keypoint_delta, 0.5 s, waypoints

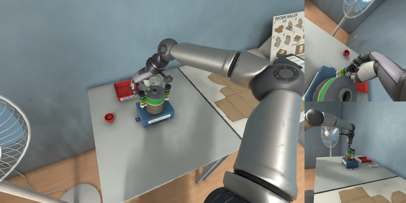R -44 406 417, 1 100 0, -100 1 0, 19, tips 13 23 104, 20 55 105, 5 54 105, -8 35 47. Base. Head -22 48. Camera 581, 0 74 67, 100 0 0

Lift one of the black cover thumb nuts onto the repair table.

R500496500478501512514499488t501518494i499491498m500490496r500501499 B500500499 E501500
